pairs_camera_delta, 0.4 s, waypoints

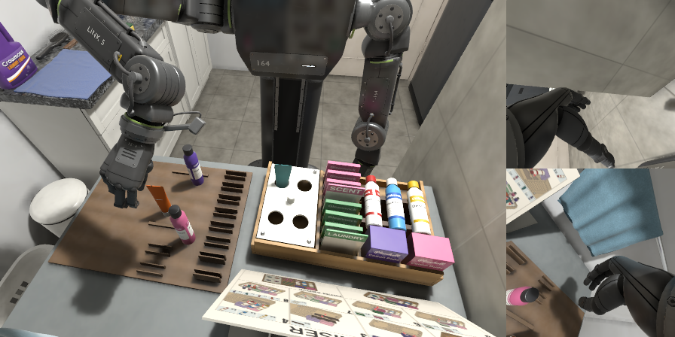R -210 44 498, -29 54 79, -24 76 -61, 19, tips 13 24 105, 20 56 105, 6 55 105, -9 34 55, -18 33 50. L 436 139 1197, -3 17 99, -100 6 -4, 81, tips 13 10 103, 18 -89 104, 3 -90 105, -11 -90 102, -24 -88 86. Base. Camera 1428, -4 -63 -78

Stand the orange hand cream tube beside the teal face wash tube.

R: position x=-43 y=-30 z=+41 rotation rx=+0.5 ry=-3.3 rz=-4.1 grip=+1 index index_x=+0 index_y=+0 index_z=+0 middle middle_x=+0 middle_y=+0 middle_z=+0 ring ring_x=+0 ring_y=+0 ring_z=+0 little little_x=+0 little_y=+0 little_z=-1 | L: position x=+0 y=+0 z=+0 rotation rx=-0.1 ry=+0.0 rz=+0.0 thumb thumb_x=+0 thumb_y=+0 thumb_z=+0 | base forward=+0 left=+0 turn_left=+0.0
